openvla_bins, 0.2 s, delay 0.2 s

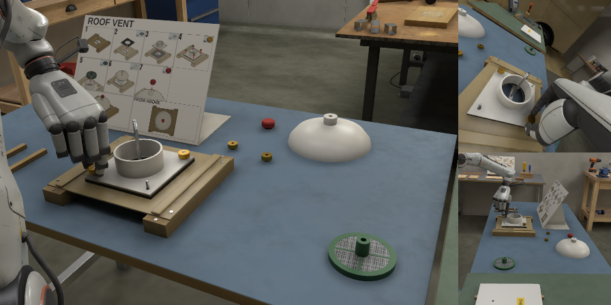R -276 23 947, 4 88 47, 72 30 -62, 9, tips 23 45 176, 22 88 178, 9 63 99, -14 59 88, -31 58 79. Base. Camera 526, -4 -88 -47

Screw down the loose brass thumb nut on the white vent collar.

128 128 128 128 128 128 12 117 133 128 138 124 128 128 128 128 128 128 128 128 128 128 128 128 128
